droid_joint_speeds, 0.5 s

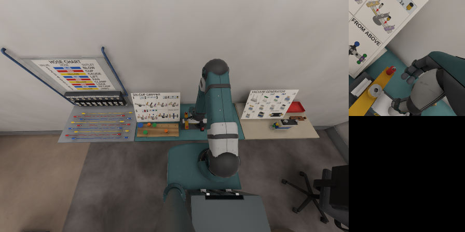R joints -2 63 124 -45 -1, 485 28 144, 0 -1 -100, 100 4 0, 43, tips 15 18 124, 24 75 126, 6 76 125. Torso joints 964. Head 0 62. Camera 5 173 1037, 47 0 -88, 0 -100 0

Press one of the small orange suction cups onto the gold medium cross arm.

[-0.53, 0.22, -0.04, -0.17, 0.02, 0.57, 0.000, 0.003, 0.000, 0.000, 0.001, 0.000, 0.000, 0.000, 0.000, 0.000, 0.00, 0.00]
